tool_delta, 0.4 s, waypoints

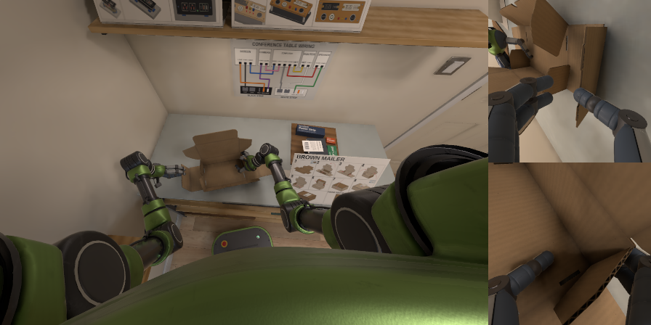R -37 867 464, -64 63 43, 27 -34 90, 54, tips 0 -28 143, 12 44 146, -12 44 147. L -341 797 353, 71 68 20, -67 73 -9, 24, tips 0 13 142, 12 -28 147, -12 -28 146. Base. Camera 892, 0 88 47, 100 0 0

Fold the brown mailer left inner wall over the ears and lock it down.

R494494507500498499504t500491502i500494500m500494500 L502545473501500500517t500518505i500500500m500500500 B500500501
